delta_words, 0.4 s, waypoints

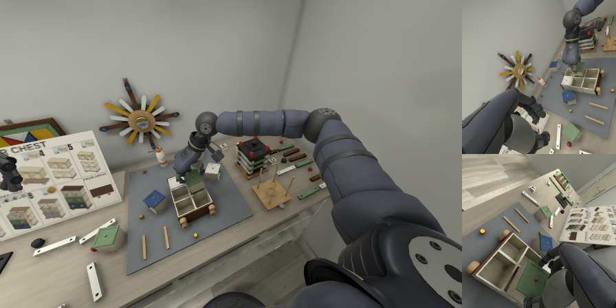R -143 440 367, 4 98 18, -88 12 -46, 37, tips 16 10 124, 15 80 125, 6 45 63, -10 43 56, -22 42 50. L -385 214 143, 0 100 0, -17 0 -99, 23, tips 15 -27 124, 24 -66 126, 7 -66 125, -10 -40 66, -21 -40 59. Base. Head -26 42. Camera 579, 0 66 75, 100 0 0

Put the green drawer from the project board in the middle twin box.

R left 1 down 6 near 1 tipnear 1 tipright 1 close 15t501514499i501487499m500500500r500500500l500500500 L right 0 close 1t500501500r500500500l500500500 B500500500
